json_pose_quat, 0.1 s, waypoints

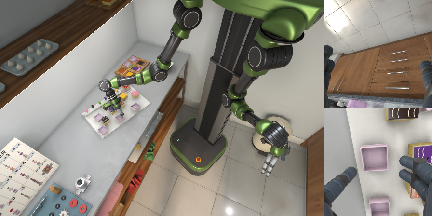R 552 -368 79, 5 -2 -100, 5 -100 2, 64, tips 0 -41 145, 12 40 146, -12 40 147. L 175 521 214, 21 37 -90, -97 16 -16, 126, tips 0 75 145, 12 -74 147, -12 -74 147. Base. Camera 773 397 1119, -37 -46 -81, -75 66 -3
{"right": {"position": [0.552, -0.368, 0.079], "rotation": [0.009, 0.999, 0.025, 0.024], "gripper": 0.064, "thumb": [0.000, -0.041, 0.145], "index": [0.012, 0.040, 0.146], "middle": [-0.012, 0.040, 0.147]}, "left": {"position": [0.175, 0.521, 0.214], "rotation": [0.206, -0.643, 0.734, 0.072], "gripper": 0.126, "thumb": [0.000, 0.075, 0.145], "index": [0.012, -0.074, 0.147], "middle": [-0.012, -0.074, 0.147]}, "base": [0.000, 0.000, 0.000]}

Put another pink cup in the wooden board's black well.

{"right": {"position": [0.552, -0.364, 0.070], "rotation": [-0.003, 1.000, 0.024, 0.002], "index": [0.012, 0.039, 0.146], "middle": [-0.012, 0.039, 0.147]}, "base": [0.000, 0.000, 0.001]}
